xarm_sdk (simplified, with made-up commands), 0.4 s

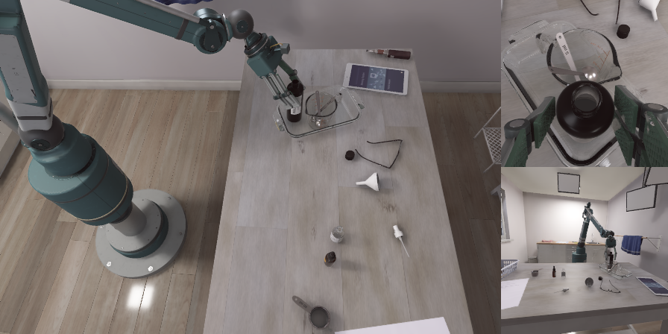R 724 -584 1013, 19 -58 -79, -94 -33 1, 76. Camera 80 -1075 1891, 32 40 -86, 68 -73 -9
arm.set_servo_cartesian([723.9, -583.6, 1013.1, 179.4, -37.6, -70.5])
arm.set_gripper_position(394)

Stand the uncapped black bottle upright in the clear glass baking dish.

arm.set_servo_cartesian([709.2, -537.4, 1071.7, 178.9, -37.8, -69.7])
arm.set_gripper_position(602)
